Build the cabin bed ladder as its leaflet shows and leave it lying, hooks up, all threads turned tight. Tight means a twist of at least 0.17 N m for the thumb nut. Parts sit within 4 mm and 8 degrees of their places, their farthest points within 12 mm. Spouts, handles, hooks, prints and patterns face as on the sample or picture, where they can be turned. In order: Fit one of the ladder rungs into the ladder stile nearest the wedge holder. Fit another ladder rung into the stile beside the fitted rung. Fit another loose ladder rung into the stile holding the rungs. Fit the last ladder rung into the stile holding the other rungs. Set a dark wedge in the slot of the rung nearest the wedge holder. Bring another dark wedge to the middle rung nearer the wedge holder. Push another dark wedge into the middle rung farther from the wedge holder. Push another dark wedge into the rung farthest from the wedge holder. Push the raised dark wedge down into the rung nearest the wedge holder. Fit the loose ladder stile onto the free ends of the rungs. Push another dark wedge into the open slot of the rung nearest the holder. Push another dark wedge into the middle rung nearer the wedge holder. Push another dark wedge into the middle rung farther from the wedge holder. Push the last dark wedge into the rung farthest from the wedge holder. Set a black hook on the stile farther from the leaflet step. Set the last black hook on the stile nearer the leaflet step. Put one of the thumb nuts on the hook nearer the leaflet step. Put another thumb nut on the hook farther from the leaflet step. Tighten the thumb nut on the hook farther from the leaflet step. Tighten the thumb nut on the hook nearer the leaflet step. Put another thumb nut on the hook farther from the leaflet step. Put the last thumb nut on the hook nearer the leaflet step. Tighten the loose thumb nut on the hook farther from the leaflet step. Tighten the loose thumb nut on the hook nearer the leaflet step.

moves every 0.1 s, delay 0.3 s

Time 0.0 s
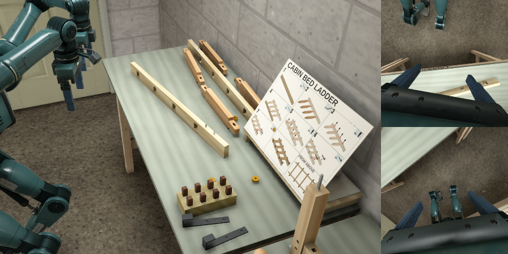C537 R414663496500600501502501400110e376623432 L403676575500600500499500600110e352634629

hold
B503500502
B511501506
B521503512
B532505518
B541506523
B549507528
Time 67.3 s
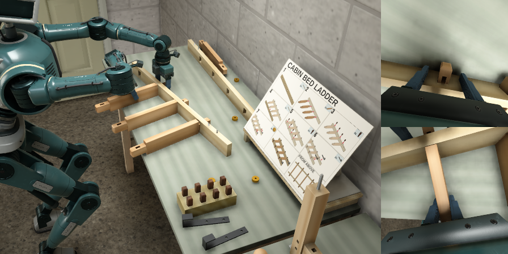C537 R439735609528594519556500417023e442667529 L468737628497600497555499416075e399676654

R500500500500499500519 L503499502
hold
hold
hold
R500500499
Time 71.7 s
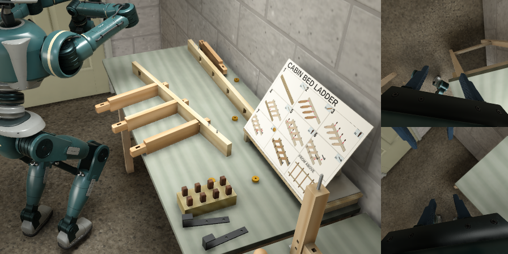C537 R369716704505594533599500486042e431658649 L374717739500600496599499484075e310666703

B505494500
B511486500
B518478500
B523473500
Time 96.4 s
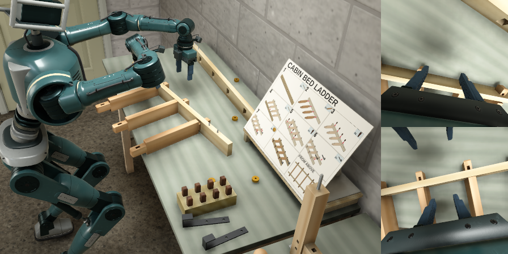C537 R464716604528594519557500418042e468655521 L494717624497600497556499417075e424667648

hold
hold
R501500498500500500490
R506500489499501501500
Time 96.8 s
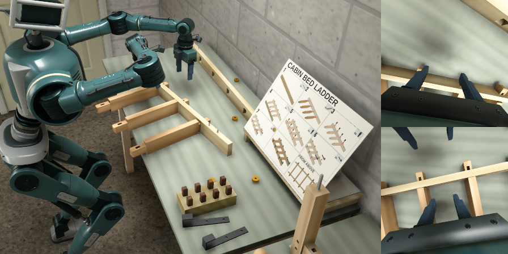C537 R463715603529594519557500418042e467655521 L493717623497600497556499417075e423667648

R511500477
R517500464499502502500
R522500455498503503500
R524500452498502504500e497503452
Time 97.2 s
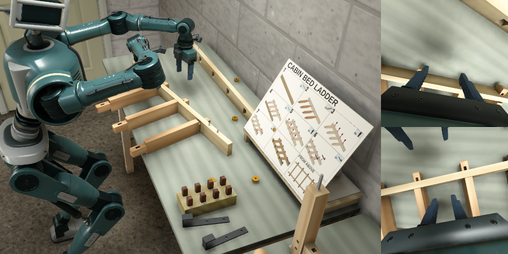C537 R465715600528594518556499417032e468655519 L493717623497600497556499417075e423667648

R524500451498502504500e493502452
R524500451497503503500
R524500452497503503500
R525500451498503503500
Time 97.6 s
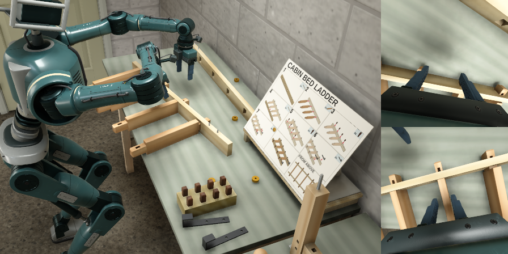C537 R474715580524596516554500416032e468657500 L493717623497600497556499417075e423667648

R524500451498503503500
R524500451498503503500e484506466
R524500452498503503500e484505471
R524500451498503503500e484506474
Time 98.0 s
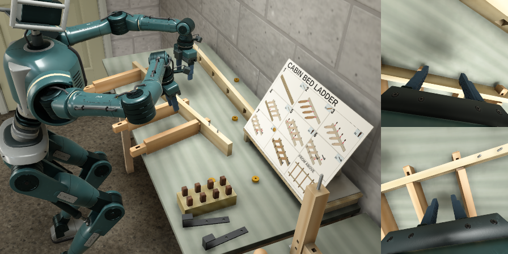C537 R485715558520597512550500413032e463660480 L493717623497600497556499417075e423667648

R524500452498503504500e484506476
R524500451498503504500
R524500452497502503500
R524500452497502503500
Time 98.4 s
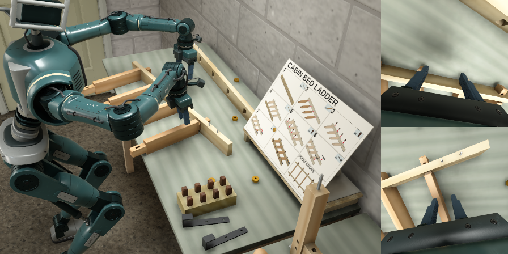C537 R496715536515598508546500411032e456663466 L493717623497600497556499417075e423667648

R524500452498503503500
R524500451498503503500
R524499451498503503500e496499496
R524499452498503503500
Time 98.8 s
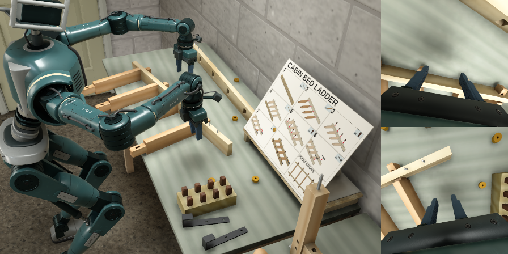C537 R507715515510599505543500410032e450666458 L493717623497600497556499417075e423667648

R524499452498503503500
R523501452498503503500
R522502455498502503500
R517506466499502502500
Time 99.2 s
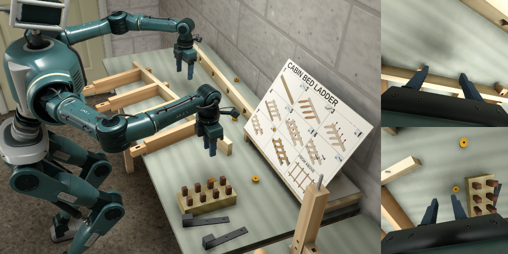C537 R517715493505600503539501408032e448666456 L493717623497600497556499417075e423666648

R511509480499501501500
R506506491
hold
hold
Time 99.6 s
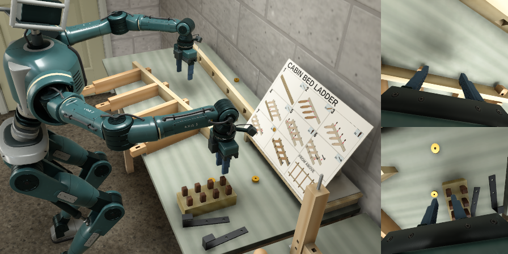C537 R525717475500600501535501406032e452667460 L493717623497600497556499417075e423667648

hold
R500500500
hold
hold
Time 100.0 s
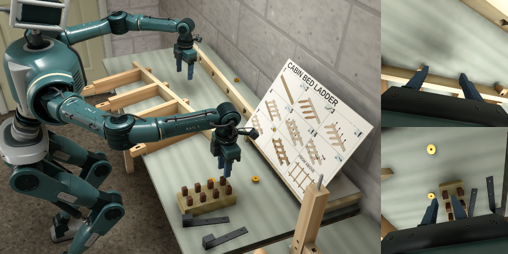C537 R526718474500600501536500407032e452668461 L493717623497600497556499417075e423667648

R500508500
R500517499
R501519499e500503500
R501516499e501500501
R500509500e501502500
hold
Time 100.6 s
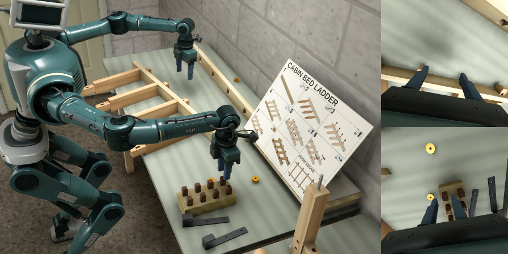C537 R526722474500600500536500407032e452669460 L493717623497600497556499417075e423667648

hold
R500499500500500500468
hold
hold
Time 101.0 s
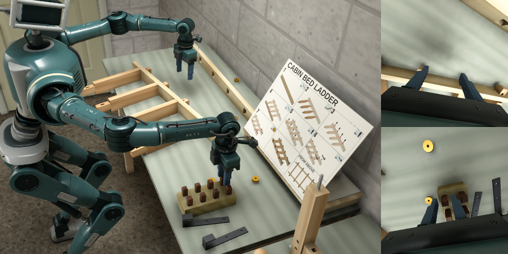C537 R526726474500600500536500407032e452670460 L493717623497600497556499417075e423667648

hold
hold
hold
hold
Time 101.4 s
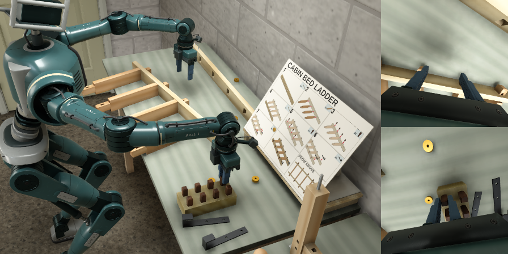C537 R526726474500600500535500407015e452670460 L493717623497600497556499417075e423667648

hold
R500489500
R500476500
R500463502
R499457506
R497461520500499500500
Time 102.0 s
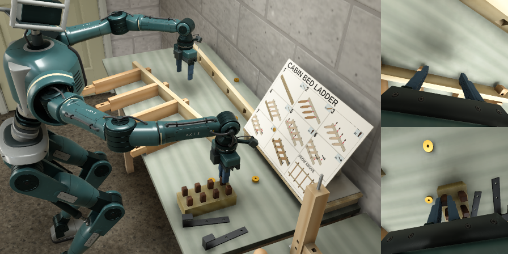C537 R526724474500600500536500407014e452669460 L493717623497600497556499417075e423667648

R495471535500498500500e504487508
R494483545500497500500e506488510
R493491549500496501500
R493497549500496501500
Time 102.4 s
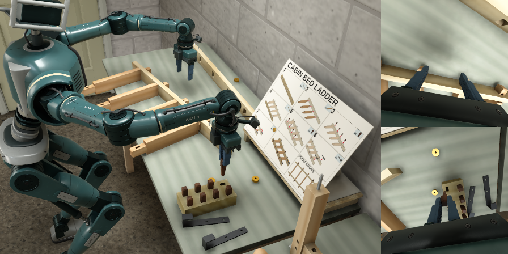C537 R526707478501600501536501407014e453664462 L493717623497600497556499417075e423667648

R493500550500496500500
R493501551500496500500
R493500550501496500500e510494519
R493500550501496500500
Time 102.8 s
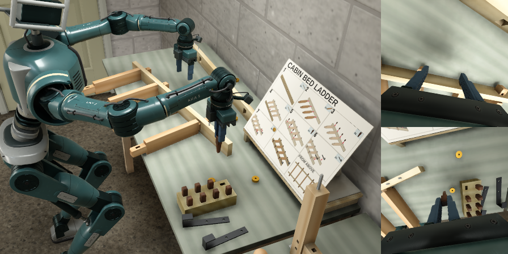C537 R523702499500600500541500409014e456660467 L493717623497600497556499417075e423667648

R492500549500496500500
R492500550500496500500
R493500551500496500500
R493500551501496500500e509493532
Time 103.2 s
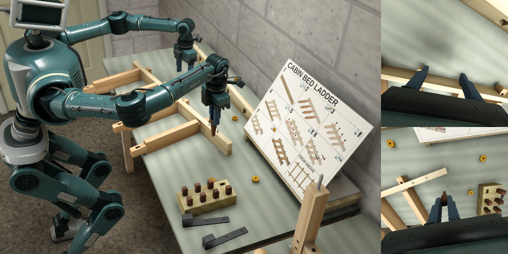C537 R520702521500600500547500412014e461658476 L493717623497600497556499417075e423667648

R493502549501497500500
R494507545500497500500
R495515539500497500500
R496520524
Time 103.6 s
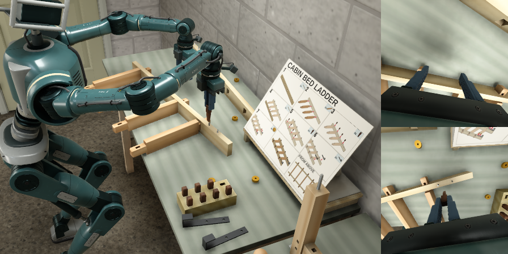C537 R516702544500600500552500415014e466657489 L493717623497600497556499417075e423667648

R498519510
R500512503
R500504500500499500500
hold
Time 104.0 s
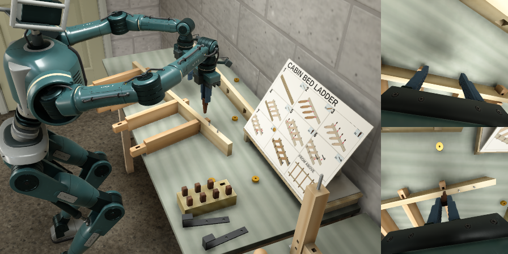C537 R514709561500600500555500417014e469660501 L493717623497600497556499417075e423667648

hold
hold
hold
hold
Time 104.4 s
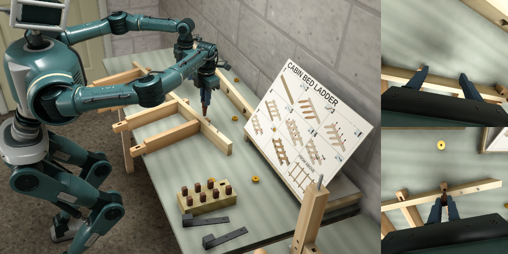C537 R514711561500600500556500417014e469660501 L493717623497600497556499417075e423667648

R500501500501500498500
R501503501502500497500
R501504501503500497500
R500505501503500497500
R500507500502500497500
R500508500502500497500
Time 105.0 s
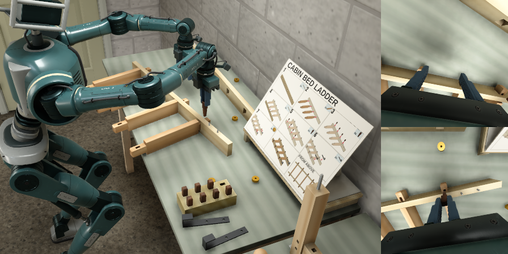C537 R514712561503600501556500417014e469660500 L493717623497600497556499417075e423667648

R500510500
R500511500
R500512500
R500514500e501503501
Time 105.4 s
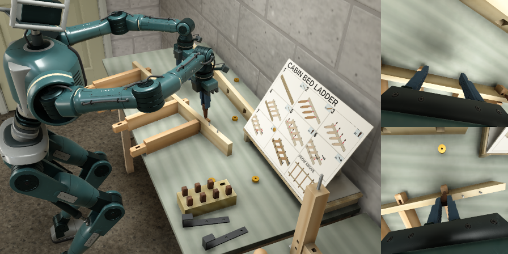C537 R514714561507600505556500417014e468662496 L493717623497600497556499417075e423667648

R500519500e501504501
R500524500
R500525499
hold
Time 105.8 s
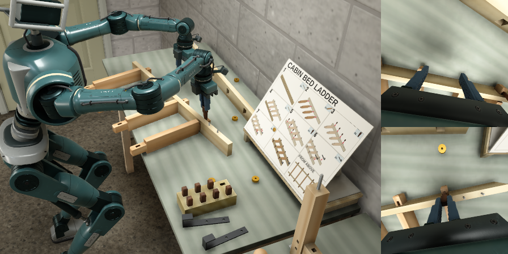C537 R514716561509599506556500417014e468663496 L492716623497600497556499417075e423667648

hold
hold
hold
R499524498
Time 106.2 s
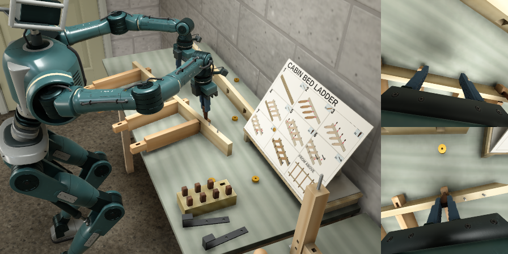C537 R514718562509599506556500417014e469663496 L492716623497600497556499417075e423667648

R498529498
R498533498
R499533498
R499534498
R499536497
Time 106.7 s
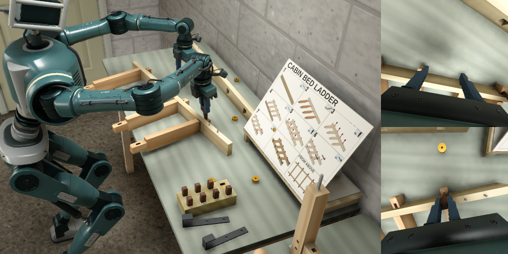C537 R514720561510599507556500417015e469664495 L492716623497600497556499417075e423667648

R499536497
R499534497
R499528497
hold
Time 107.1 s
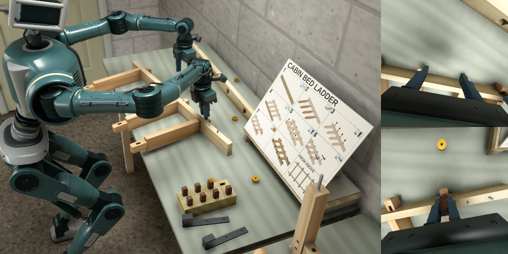C537 R514726561510599507556501417015e469666495 L492716623497600497556499417075e423667648

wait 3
R499520498498500502500
R499513499499500501500
R500507500500500501500
R500501500500500500517
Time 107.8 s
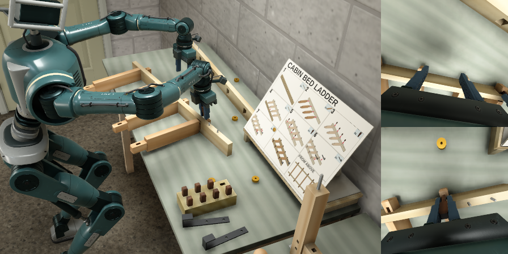C537 R514727561510599507556500417015e469667495 L492716623498600497556499417075e423667648

R501500501e500497501
Re500495502
R500500500
hold
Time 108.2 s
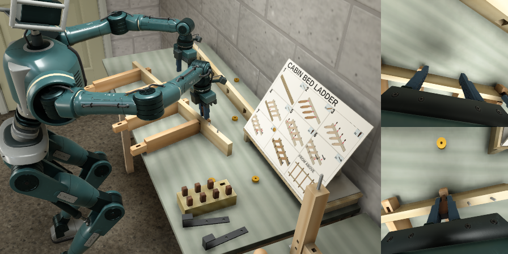C537 R514726561510599507556500417016e469667494 L493717623497600497556499417075e423667648

hold
hold
hold
hold
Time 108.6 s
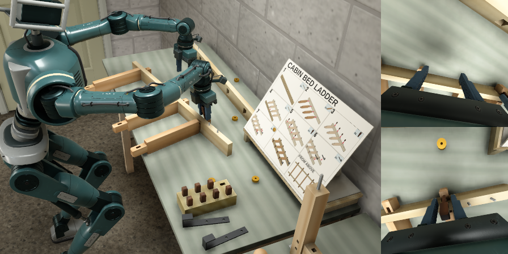C537 R514726561510599507556500417032e469666494 L493717623497600497556499417075e423667648

R500501500
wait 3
R500492499
R500485499
R499487500499500502500
R499494500498500504500
R499498500497500505500
